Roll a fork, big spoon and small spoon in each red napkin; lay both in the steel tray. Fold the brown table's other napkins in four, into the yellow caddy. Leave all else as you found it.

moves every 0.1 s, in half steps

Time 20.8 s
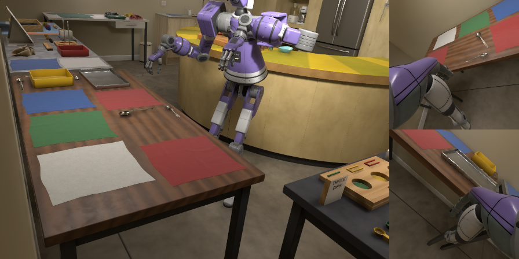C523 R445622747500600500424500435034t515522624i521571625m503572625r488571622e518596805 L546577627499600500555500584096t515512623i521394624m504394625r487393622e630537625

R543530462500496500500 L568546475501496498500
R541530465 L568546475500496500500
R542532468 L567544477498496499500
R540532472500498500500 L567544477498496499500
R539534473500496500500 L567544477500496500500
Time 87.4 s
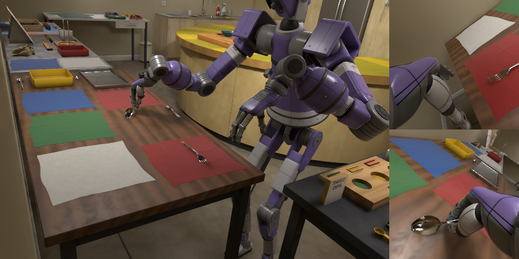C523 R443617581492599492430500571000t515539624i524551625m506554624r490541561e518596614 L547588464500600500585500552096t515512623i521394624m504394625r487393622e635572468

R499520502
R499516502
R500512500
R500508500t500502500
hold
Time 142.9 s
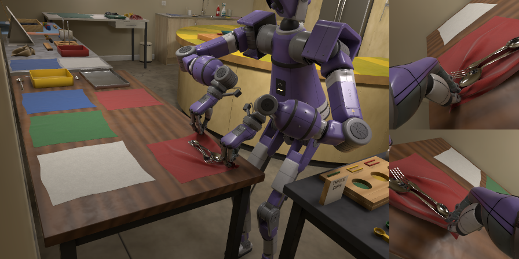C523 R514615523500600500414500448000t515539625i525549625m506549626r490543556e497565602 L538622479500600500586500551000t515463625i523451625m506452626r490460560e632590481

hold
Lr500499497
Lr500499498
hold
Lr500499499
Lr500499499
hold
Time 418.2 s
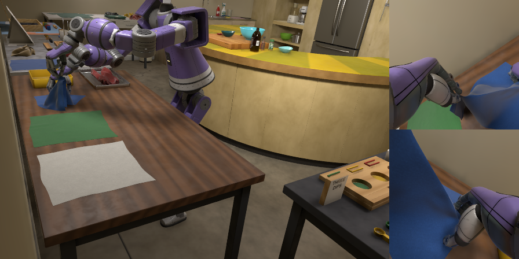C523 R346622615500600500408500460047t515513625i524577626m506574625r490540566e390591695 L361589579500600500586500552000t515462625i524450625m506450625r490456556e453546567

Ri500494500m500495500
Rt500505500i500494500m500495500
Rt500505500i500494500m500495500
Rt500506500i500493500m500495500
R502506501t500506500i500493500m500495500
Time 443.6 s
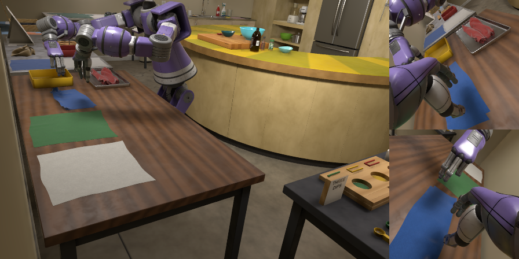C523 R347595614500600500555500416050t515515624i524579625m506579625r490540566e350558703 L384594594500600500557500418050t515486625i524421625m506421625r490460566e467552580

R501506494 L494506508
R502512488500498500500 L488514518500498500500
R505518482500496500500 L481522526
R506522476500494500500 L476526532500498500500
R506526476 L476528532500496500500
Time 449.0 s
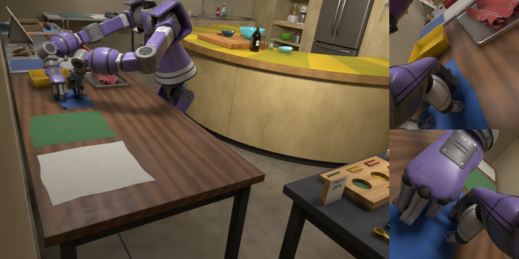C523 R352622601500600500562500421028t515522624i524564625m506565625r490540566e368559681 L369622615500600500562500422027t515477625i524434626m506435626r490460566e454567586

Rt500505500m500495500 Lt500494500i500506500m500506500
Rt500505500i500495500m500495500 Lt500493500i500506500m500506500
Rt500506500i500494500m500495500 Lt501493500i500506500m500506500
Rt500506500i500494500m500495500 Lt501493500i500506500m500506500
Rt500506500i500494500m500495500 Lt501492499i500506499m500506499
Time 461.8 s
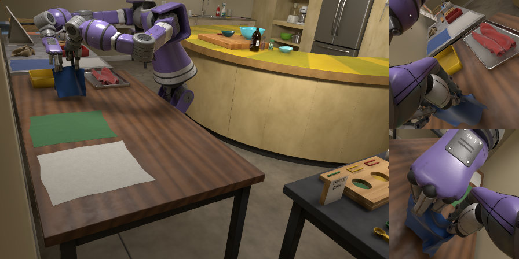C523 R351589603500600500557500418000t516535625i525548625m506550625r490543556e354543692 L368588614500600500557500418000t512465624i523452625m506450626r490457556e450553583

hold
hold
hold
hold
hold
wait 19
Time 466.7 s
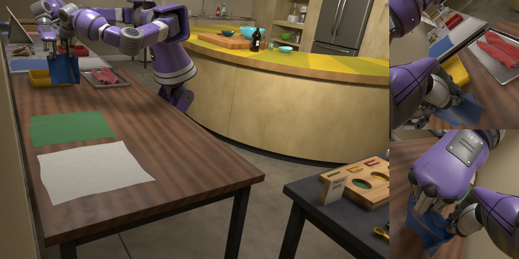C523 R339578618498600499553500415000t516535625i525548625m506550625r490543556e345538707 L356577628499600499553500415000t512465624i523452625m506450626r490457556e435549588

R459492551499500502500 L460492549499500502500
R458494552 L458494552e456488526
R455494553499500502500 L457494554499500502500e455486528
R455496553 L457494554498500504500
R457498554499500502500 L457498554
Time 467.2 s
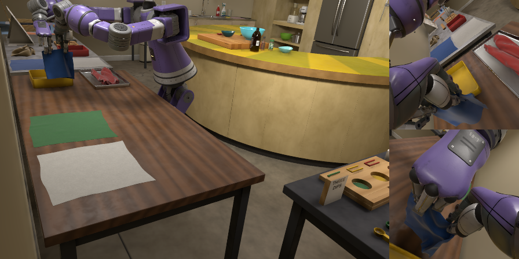C523 R327576632497600498552500415000t516535625i525548625m506550625r490543556e341538718 L345575642498600498552500415000t512465624i523452625m506450626r490457556e422547595

R457496554 L457496554
R456498556e494496537 L456498556499500502500
R457500554e495492534 L459500555498500504500
R459502555499500502500 L461502556
R462508554 L461506556
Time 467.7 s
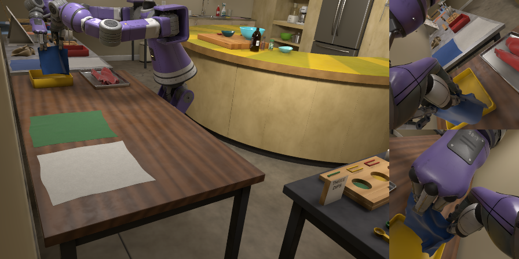C523 R316576647496600497552500415000t516535625i525548625m506550625r490543556e339538729 L333575657496600497552500415000t512465624i523452625m506450626r490457556e410545607

R463512553501500503500 L462512554
R462518554 L462518554499500502500
R462522554 L463522555500500504500
R463524555499500502500 L464524554e473498547
R465524556 L465526556499500502500e473484549
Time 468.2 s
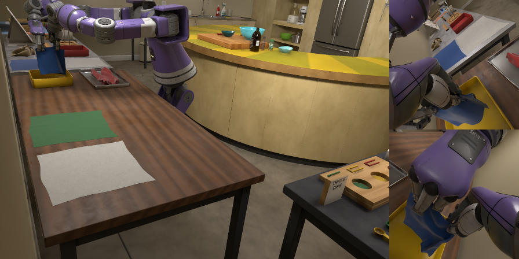C523 R306580660494600497552500415000t516535625i525548625m506550625r490543556e339541738 L324579670495600497552500415000t512465624i523452625m506450626r490457556e401545620

R466524554 L468524555e475478550
R466526554 L468526555e475480555
R469528549 L468528551e479484557
R475522539 L475522539e486492547
R484514525 L484514525
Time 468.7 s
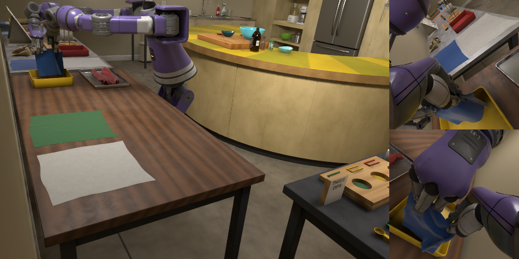C523 R297587675494600496552500415000t516535625i525548625m506550625r490543556e339544743 L314586685495600496552500415000t512465624i523452625m506450626r490457556e394540635

R492508511 L494508511
L498504504
hold
hold
hold
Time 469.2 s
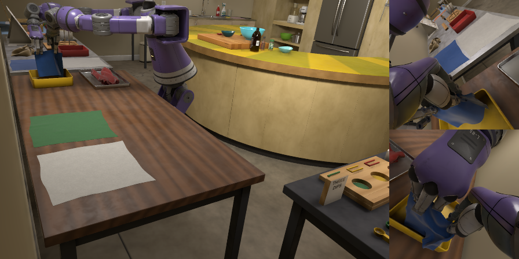C523 R296588677494600497552500415000t516535625i525548625m506550625r490543556e339544743 L313587687495600497552500415000t512465624i523452625m506450626r490457556e394541637

hold
hold
hold
hold
hold
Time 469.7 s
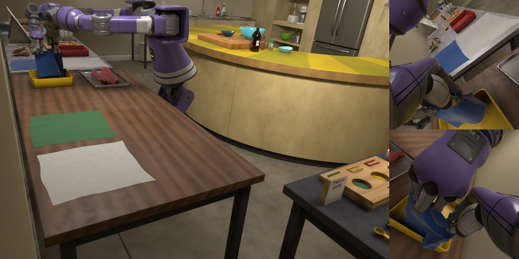C523 R296588677494600497552500415000t516535625i525548625m506550625r490543556e339544743 L314587687494600497552500415000t512465624i523452625m506450626r490457556e394541637

hold
R502508496502500501500 L502506496502500501500
R505516496505500503500 L503514495505500503500
R506522492507500504500 L505520491507500504500
R508522489506500506500 L507524488508500506500
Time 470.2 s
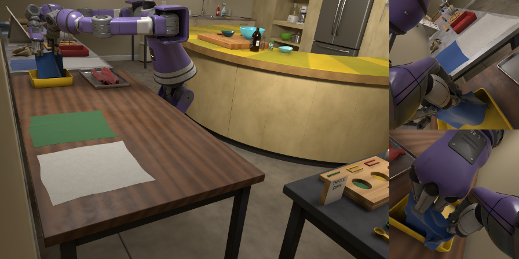C523 R297591676492600500552504415000t516535625i525548625m506550625r490543556e339545743 L314590686493600500552503415000t512465624i523452625m506450626r490457556e395543634

R509524487506500506500 L508524486508500506500
R509524484507500504500 L509524487507500504500
R509522484505498503500 L510522485505500503500
R511522483505500503500 L509524482505500503500
R511522483505500503500 L510522481505500503500
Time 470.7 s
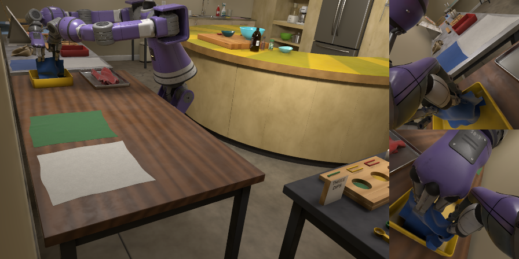C523 R299597672488599505552511415000t516535625i525548625m506550625r490543556e339547741 L316596682489599505552511415000t512465624i523452625m506450626r490457556e399550626

R511522483505500503500e499500488 L512522482505500503500
R509520482505500503500 L512520482505500503500
R510520481504500505500 L512520482505500503500
R512522482505500503500 L511522483505500503500
R509520482504500502500 L509522482504500500500
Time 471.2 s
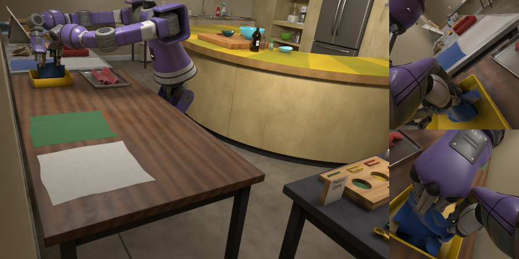C523 R302603667486598511551517416000t516535625i525548625m506550625r490543556e340548737 L319602677486598510552516416000t512465624i523452625m506450626r490457556e403556620

R509520482504500502500 L509520482504500500500
R509522482504500502500 L509520482504500502500e515512481
R509520482504500500500 L511520483505500503500
R511520483506500501500 L512520482
R511520483 L510520481504500500500
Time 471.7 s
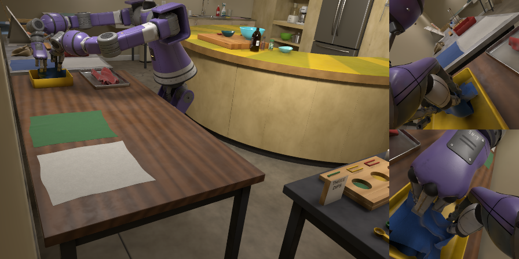C523 R304608663485598514551520416000t516535625i525548625m506550625r490543556e340550732 L322607673484598514551520417000t512465624i523452625m506450626r490457556e407560616

R512522482504500502500 L509520482504500500500
R509520482504500502500 L511522483504500500500
R510520481504500500500 L512520482504500500500
R510520481504500500500 L512520482504500500500
R510518481504500500500 L510520481504502500500
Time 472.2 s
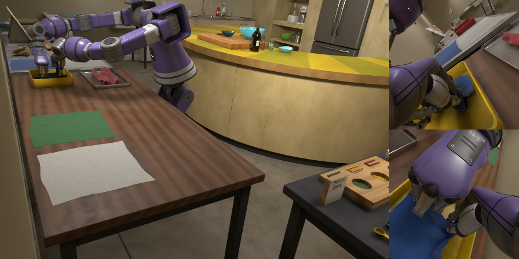C523 R308614658484597519551524417000t516535625i525548625m506550625r490543556e341552727 L325613668484597518551524418000t512465624i523452625m506450626r490457556e411565613

R508514486504500502500 L508514486504502502500
R505510491 L505508491502500501500
L503504495
hold
hold
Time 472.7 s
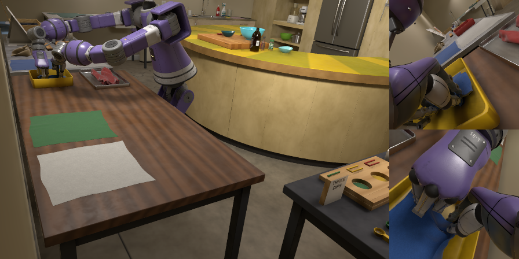C523 R309616656483596520551526418000t516535625i525548625m506550625r490543556e342553724 L326615666484597520551526418000t512465624i523452625m506450626r490457556e413567612

hold
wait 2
R500496500t500513496i497496498m500497498r500500501 Lt504489497i500502499m500504497r500500501
R500492500t500504498i500505501m500505500r500499504 L501498498t503497499i501494501m501496499r500501504
R501492498t499495499i500515501m500514500r500499507 Lt503506500i501485501m501486500r500501505
R501494498t500491499i500514500m500515500r500499507 L504498497t502509500i501486500m500485500r500503507
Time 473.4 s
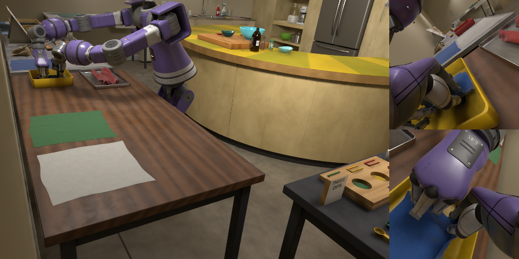C523 R309615656483596520551526418008t515534624i524556626m506559625r490541561e341552725 L326615666484597520551526418010t515467624i524444627m507441625r490458560e413567612

R501494498i500515500m500513500r500499506 L503498499i500485499m500488501r500502507
R501494498i499509499m500506500r500499504 L501498498i500491499m500494500r500501505
Rt500498500 L501498498m500498500
Li500499500
hold
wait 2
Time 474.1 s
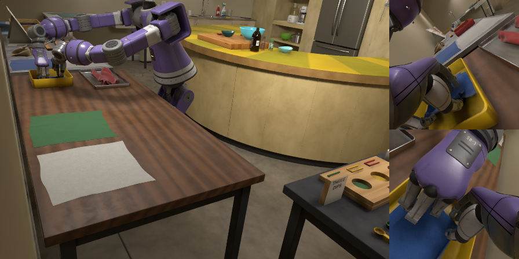C523 R309614655483596520551526418026t515526624i523567625m506567625r490540566e341552725 L327615665484597520551526418027t515474624i524432625m506432625r490460566e414567611

R503486495498500499500e498488499 L505486491
R507472488496502498500e496482498 L511470483496500498500
R510456481495504497500 L517454477493498496500
R514450478492504494500 L521450473492494494500e511454463
R509450482489508494500 L524450468492490494500
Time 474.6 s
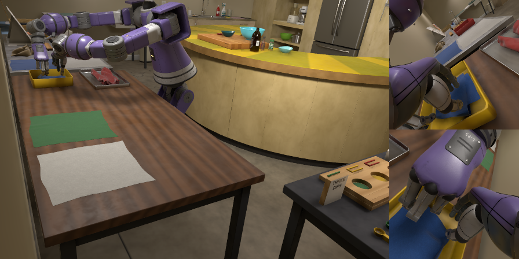C523 R311606651486598516550521416026t515526624i523567625m506567625r490540566e341548725 L330606660486598516553521418027t515474624i524432625m506432625r490460566e416560605

R507460490491516495500 L526458464494486494500
R503466495493524496500 L528466456495476493500
R501474498495532497500 L530472448497470494500
R502480501495534497500 L534476446498466495500
R501482503495534497500 L536478442498466495500
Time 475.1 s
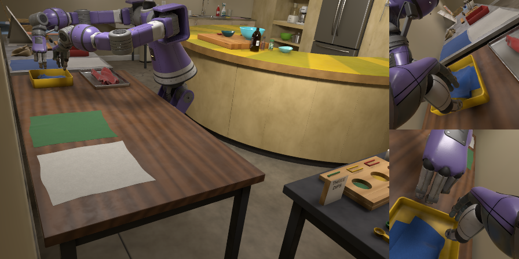C523 R313597650492599513529514405026t515526624i523567625m506567625r490540566e339546731 L338597648488599509572515432027t515474624i524432625m506432625r490460566e426551593

R499484502495536497500e497486530 L537480440497466494500e552466462
R500488500495536497500 L536484442497466494500
R501490503495534497500 L531488451498466495500
R501494503495534497500 L526492455498464495500
R502494501496534500500 L522494459498464495500
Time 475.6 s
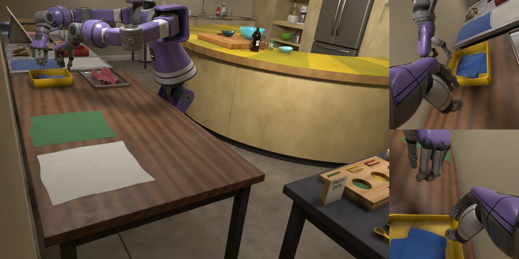C523 R313594650498600509497509400026t515526624i523567625m506567625r490540566e339543739 L348593633491600503590509458027t515474624i524432625m506432625r490460566e439545585

R504496502497534501500 L519496460499466497500
R504498500497534501500 L517498464499466497500
R504498500495532502500 L514498465502466496500
R504498500496532503500e501488512 L508496464502464496500
R507498499497534501500 L506498463500464496500
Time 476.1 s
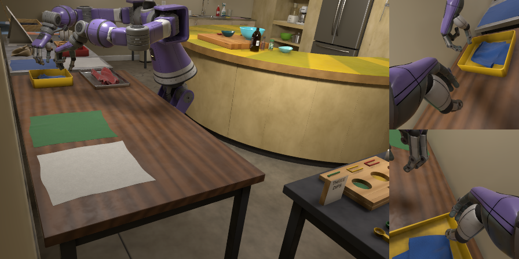C523 R314593650500600506466506406026t515526624i523567625m506567625r490540566e339541743 L352592623494600501599506490027t515474624i524432625m506432625r490460566e445544583

R508496498497534501500 L504498463500466496500e504490497
R507500499497534501500 L502500462500466496500
R507498499497532501500 L498498465499466497500
R510498499497532501500 L497498467499464497500
R511500497497532501500 L495500468502464496500
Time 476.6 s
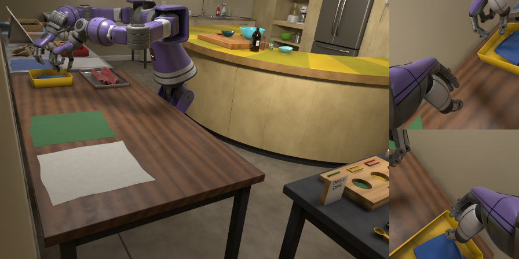C523 R317593650500600503438503421026t515526624i523567625m506567625r490540566e339541743 L352592613497600500597503524027t515474624i524432625m506432625r490460566e445543583

R511500497497534501500 L491500470502466496500
R514500496497534501500e499496486 L487500473500466496500
R514500496496530503500 L486500475499466497500
R510500499497524501500 L488500480499474497500
R505500498498518499500 L491500488499482497500
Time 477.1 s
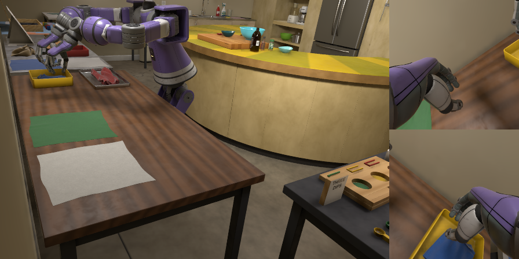C523 R320593649500600500419500442026t515526624i523567625m506567625r490540566e339541739 L350592605500600500586500551027t515474624i524432625m506432625r490460566e439543585

R503500499
hold
hold
hold
B500501500
B500503500
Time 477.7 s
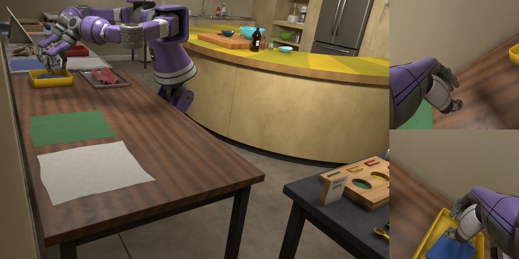C523 R320593649500600500416500445026t515526624i523567625m506567625r490540566e339541739 L349592605501600500584500555027t515474624i524432625m506432625r490460566e438543585

L501500498 B500506500
B500509499
B500512499
B500515499
B500517499
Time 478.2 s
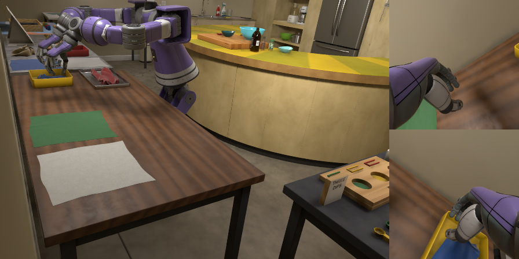C523 R323593644500600500416500445026t515526624i523567625m506567625r490540566e342541734 L352592600501600500584500554027t515474624i524432625m506432625r490460566e441543581

B499520499
B499523499
B500525498
B500527498
B500529498
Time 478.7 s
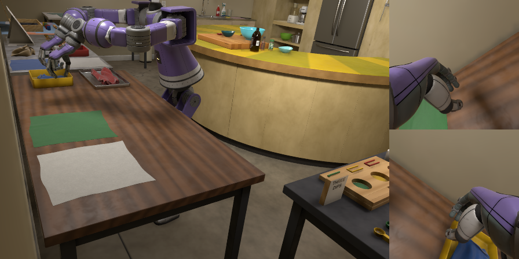C523 R330593634500600500416500446026t515526624i523567625m506567625r490540566e349541725 L359592589501600500584499554027t515474624i524432625m506432625r490460566e447543570

B499532498
B499533498
B500534498
B500536498
B500538498
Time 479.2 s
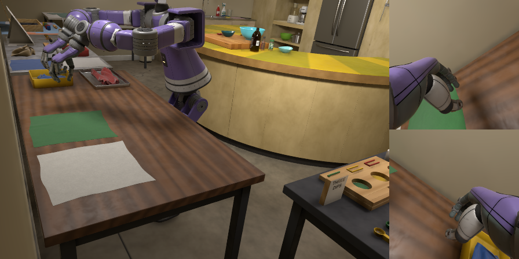C523 R340593619500600500416500446026t515526624i523567625m506567625r490540566e359541710 L368592574501600500585499553027t515474624i524432625m506432625r490460566e456543555

B499538498
B499539497
B499540497
B500539498
B500539498
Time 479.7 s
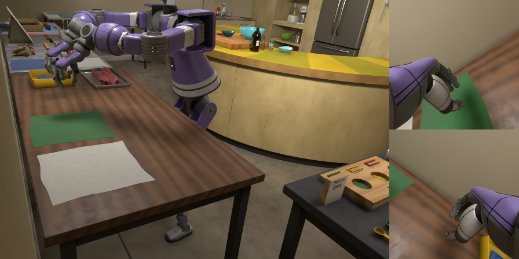C523 R351593602500600500415500447026t515526624i523567625m506567625r490540566e371541693 L379592557501600500585500552027t515474624i524432625m506432625r490460566e467543537

B500539497
B499538497
B499538498
B500538498
B500536498
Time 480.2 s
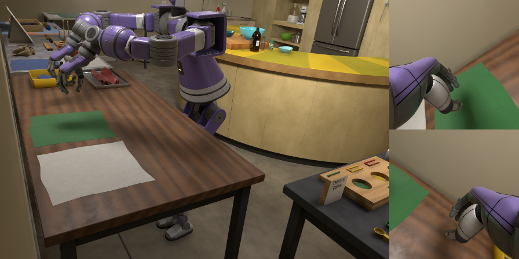C523 R362593586500600500415500448026t515526624i523567625m506567625r490540566e383541677 L389592541500600500586500552027t515474624i524432625m506432625r490460566e477543520

B500535498
B499534498
B499532498
B500529498
B500527498
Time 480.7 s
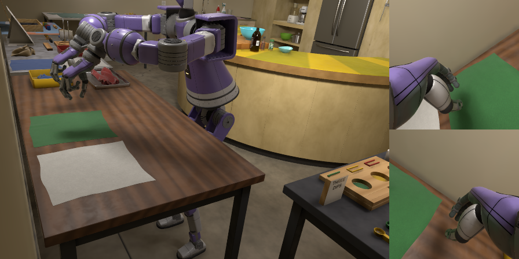C523 R371593572500600500414500449026t515526624i523567625m506567625r490540566e392541662 L398592527500600500586500551027t515474624i524432625m506432625r490460566e485543505

B500524498
B500522499
B499520499
B499518499
B500514499
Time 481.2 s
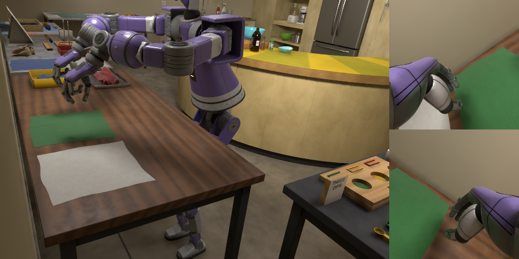C523 R376593563500600500414500449026t515526624i523567625m506567625r490540566e399541653 L403592518500600500586500551027t515474624i524432625m506432625r490460566e491543495

B500511499
B500508500
B500506500
hold
hold
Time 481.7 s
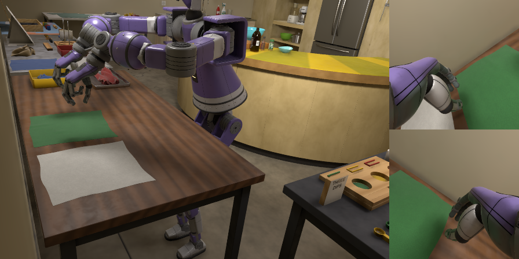C523 R378593561500600500414500449026t515526624i523567625m506567625r490540566e401541649 L405592515501600500586500550027t515474624i524432625m506432625r490460566e493543491

hold
hold
hold
hold
hold
hold
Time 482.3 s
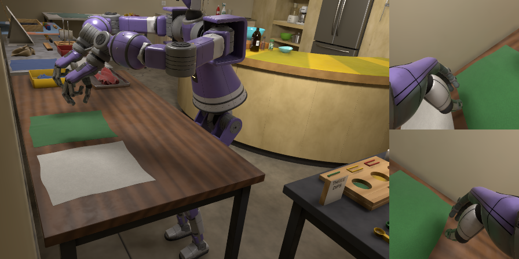C523 R378593561500600500414500449026t515526624i523567625m506567625r490540566e401541650 L405592515501600500586500550027t515474624i524432625m506432625r490460566e493543491

R497512496t500495500i500505500m500505500 L497512496t500505500i500495500m500495500
R496524491500502500500t500490500i500511500m500511500 L494526490500502500500t500510500i500490500m500490500
R495538488t500489500i500511500m500511500 L491540486t500511500i500489500m500489500
R495542488500502500500 L490546485500502500500
R495546488500502500500 L491550486
